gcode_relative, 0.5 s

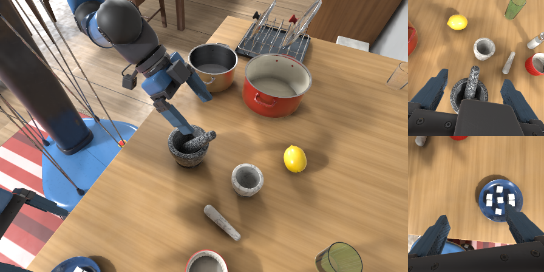R 573 -260 899, 40 22 -89, 43 -90 -2, 94. L 631 106 964, 63 17 -76, 26 -97 0, 94. Camera 851 -164 1360, -34 47 -81, 79 61 2

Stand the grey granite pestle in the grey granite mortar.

T2 G91 G1 X-13.4 Y-4.1 Z26.4
